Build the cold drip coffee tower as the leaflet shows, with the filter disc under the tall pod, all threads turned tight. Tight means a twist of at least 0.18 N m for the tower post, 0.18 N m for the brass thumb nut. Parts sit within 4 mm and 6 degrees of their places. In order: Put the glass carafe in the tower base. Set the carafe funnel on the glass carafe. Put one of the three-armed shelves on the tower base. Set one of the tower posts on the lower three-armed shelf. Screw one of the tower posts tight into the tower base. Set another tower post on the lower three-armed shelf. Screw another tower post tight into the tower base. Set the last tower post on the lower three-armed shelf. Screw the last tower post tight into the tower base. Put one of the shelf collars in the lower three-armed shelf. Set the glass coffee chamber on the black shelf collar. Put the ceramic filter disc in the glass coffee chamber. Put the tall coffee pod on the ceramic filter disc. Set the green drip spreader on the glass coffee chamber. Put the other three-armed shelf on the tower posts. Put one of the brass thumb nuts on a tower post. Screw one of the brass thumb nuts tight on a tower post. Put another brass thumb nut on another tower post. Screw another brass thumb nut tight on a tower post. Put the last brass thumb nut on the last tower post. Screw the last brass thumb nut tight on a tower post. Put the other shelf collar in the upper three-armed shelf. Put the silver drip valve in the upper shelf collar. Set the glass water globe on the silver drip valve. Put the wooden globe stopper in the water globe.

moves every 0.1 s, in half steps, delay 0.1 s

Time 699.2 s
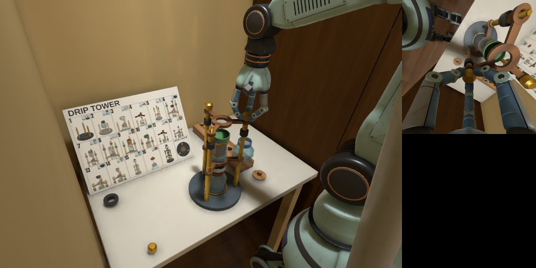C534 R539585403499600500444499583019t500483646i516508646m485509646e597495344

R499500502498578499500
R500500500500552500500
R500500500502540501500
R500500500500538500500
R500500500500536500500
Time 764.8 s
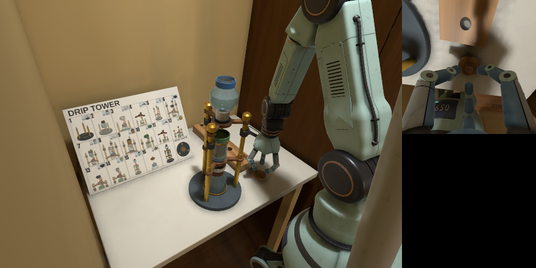C534 R565651421500600501597500522034t500475647i522513646m478513646e569507390

R500522500t500505500i497498500m504498500
R501512498t500505500i497498500
Rt500505500i497498500m504498500
Rt500505500i496498500m504498500
R500500500t500505500i496498500m504498500
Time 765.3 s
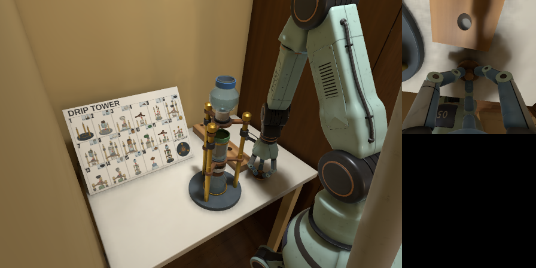C534 R565656421500600501597500522021t500484647i517510646m484510646e567511396

Rt500505500i496498500m504498500
Rt500501500i500499500m500499500
Rt500504497i495497497m505496497
Rt500508495i490494494m510494494
Rt500511494i486492492m514492492
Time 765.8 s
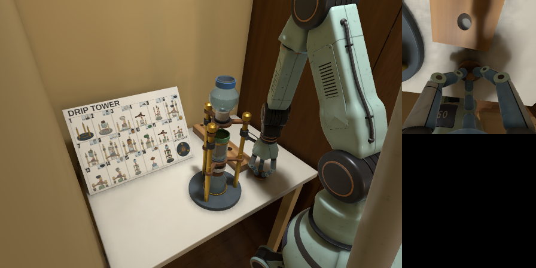C534 R565656421500600501597500522014t500487647i514508646m486508646e567510396

Ri487493493
R500494500
R496468499
R494438498
R485408494500502500500
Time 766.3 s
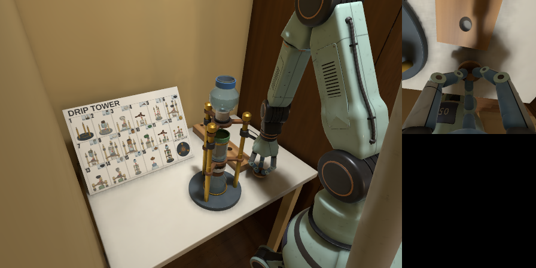C534 R564651421500600501597500522012t500488646i514508646m487507646e568509393

R474390491500506500500
R467384488498508499500
R462384488497508500500
R459384488497508500500
R461382489498508499500
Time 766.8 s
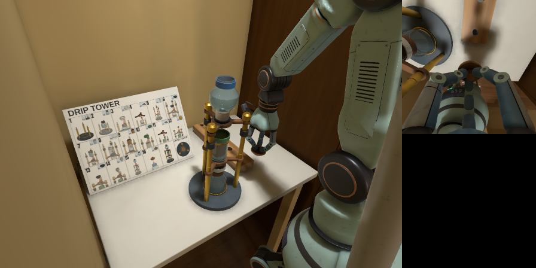C534 R556621418499600501599500517012t500488646i514508646m487507646e579497364

R465382490500508500500
R469380492499508502500
R473378493497506500500
R475380494497504500500
R473380493
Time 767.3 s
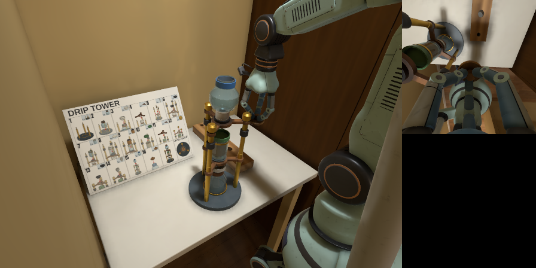C534 R548588415500600501599500510012t500488646i514508646m487507646e589495346

R471382489497498500500
R466380483498492499500
R459388478498488499500
R447394474497488500500
R434406468497486500500
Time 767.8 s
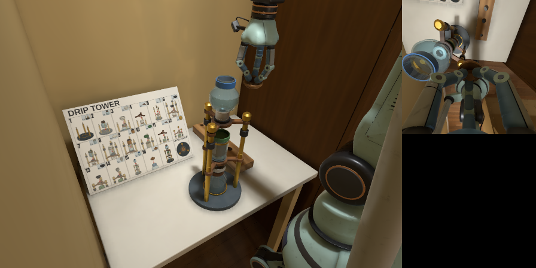C534 R538553410500600501599500517012t500488646i514508646m487507646e594495344

R421440463497488500500
R417476465m513494493
R437506475499496502500
R466524486
R489520495
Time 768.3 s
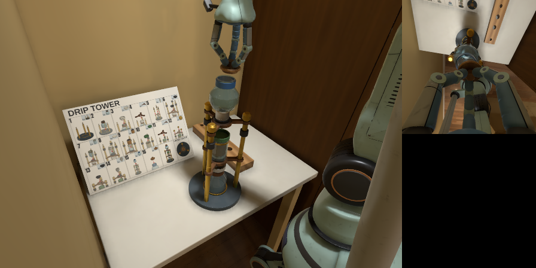C534 R522546403500600501597500523012t500489646i514508646m487508646e592495352

hold
hold
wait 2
R498502499
R497504498
R497506498
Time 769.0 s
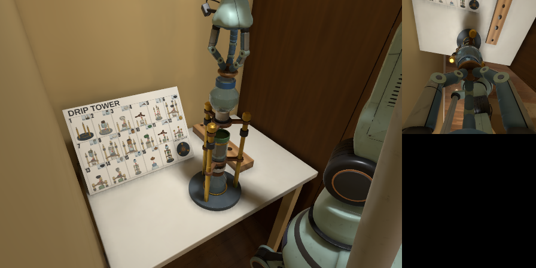C534 R521548402499600500597501523012t500489646i514508646m487508646e592495353

R498508499
R498510499
R500510500
R500510500
R500510500
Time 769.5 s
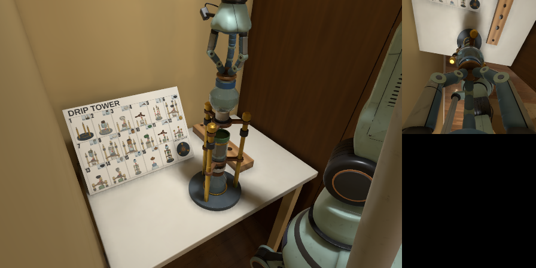C534 R520550402499600500597501523012t500489646i514508646m487508646e592495353

R500508500
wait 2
Rt500505498i494496497m507497497
Rt500501500i499500500m501500500
Rt500498500i502501500m498501500
Rt500496500i503502500m496502500
Rt500487500i509505500m491505500
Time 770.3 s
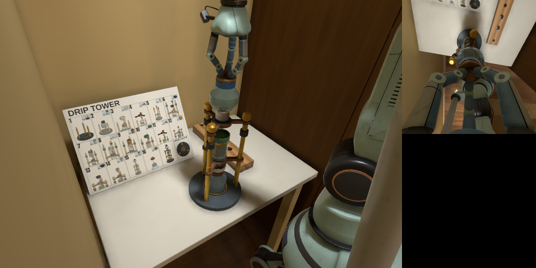C534 R520552402499600500597501523016t500487646i515509646m486509646e592495353

Rt500474500i520512500m480511500
Rt500478500i515509500m484509500
Rm489506500
Rt500497500i503501500
hold
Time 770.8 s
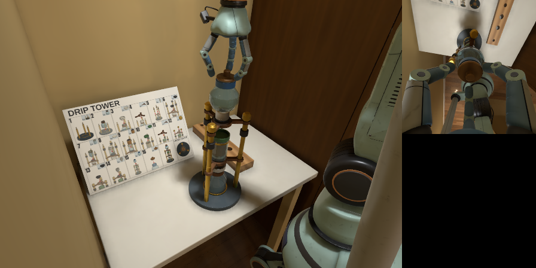C534 R520552402499600500597501523060t500461646i532519646m468519646e592495353

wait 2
R505488496
R513464489
R534450473
R563454449
R585462433
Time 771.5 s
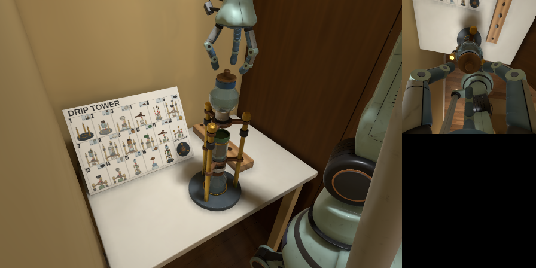C534 R524545399499600500597501523060t500462647i533519646m467519646e596495350

R588466428
R576474439
R552484458
R529492477
R511498491
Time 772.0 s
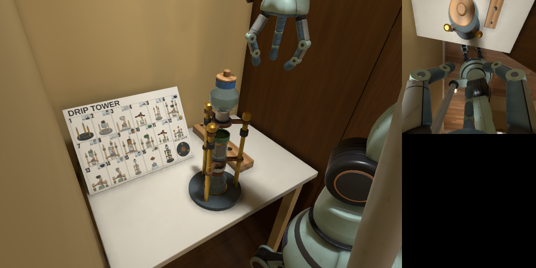C534 R544538383498600501597501523060t500462647i533519646m467519646e616499339

hold
hold
hold
hold
hold
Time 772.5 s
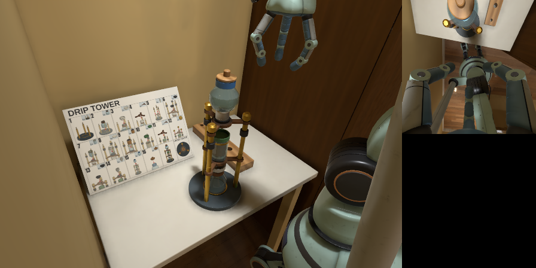C534 R546537382499600500597501523060t500462647i533519646m467519646e617499338

hold
hold
hold
hold
hold
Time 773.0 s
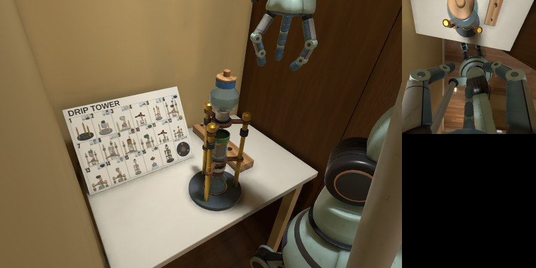C534 R546537382499600500597501523060t500462647i533519646m467519646e617499338

done
